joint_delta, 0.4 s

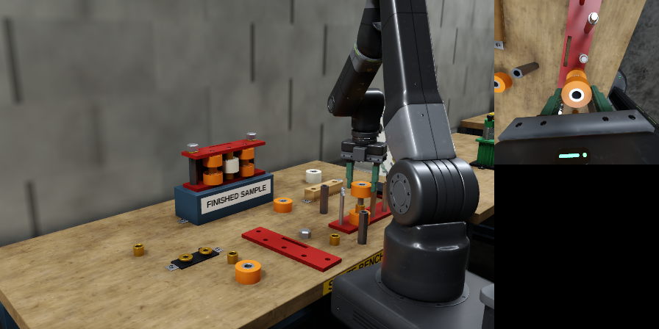R joints 18 32 102 0 45 42, 428 -190 117, 0 0 -100, -87 -50 0, 55. Torso joints 510. Base. Camera -455 660 504, 84 -47 -26, -49 -87 -1

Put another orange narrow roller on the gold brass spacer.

R500533510500457500490
